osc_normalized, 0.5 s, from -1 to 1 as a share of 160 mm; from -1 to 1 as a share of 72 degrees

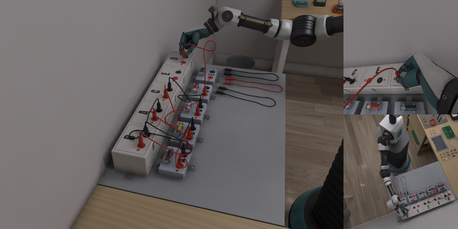R 619 -616 946, 56 47 -68, 64 -77 -1, 1, tips 15 35 124, 17 58 126, 7 45 63, -10 43 56, -22 42 51. Base. Camera 1049 501 1576, -24 -74 -63, -95 33 -2

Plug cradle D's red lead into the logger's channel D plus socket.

[0.009, 0.001, -0.066, 0.004, 0.015, 0.000, 1.00, 0.008, 0.003, -0.002, 0.000, 0.000, 0.000, 0.000, 0.000, 0.000, 0.000, 0.000, 0.000, 0.000, 0.000, 0.000, 0.000, 0.000, 0.000]
